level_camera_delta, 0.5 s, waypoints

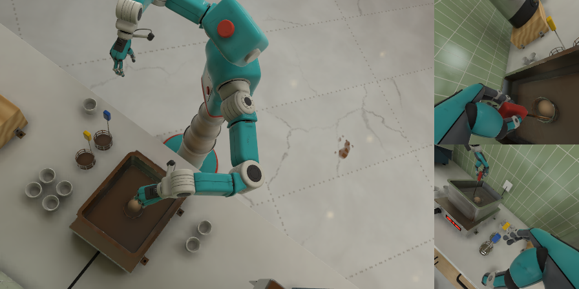R -45 977 601, 26 95 -16, -53 0 -85, 50, tips 10 1 82, 16 61 83, 5 61 83, -6 27 43, -14 26 39. L 37 1028 225, -3 100 -1, 98 3 18, 13, tips 9 -18 82, 13 -41 83, 3 -41 82, -8 -34 80, -18 -35 72. Camera 1295, 21 91 35, 97 -23 0

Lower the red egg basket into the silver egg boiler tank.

R500500500500500500501t500500500i500500500m500500500r500500500l500500500 L503465503500500500525t501514500i501484500m500484500r500477500l500477500
